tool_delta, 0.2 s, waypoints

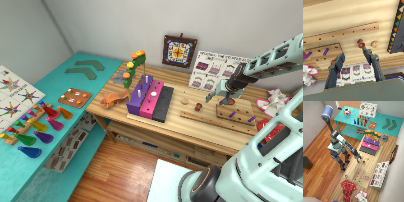R 379 555 431, 6 96 27, -97 -1 24, 69. Base. Camera 751, 0 79 62, 100 0 0

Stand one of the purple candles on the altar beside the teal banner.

R499460509506500518500 B500500500
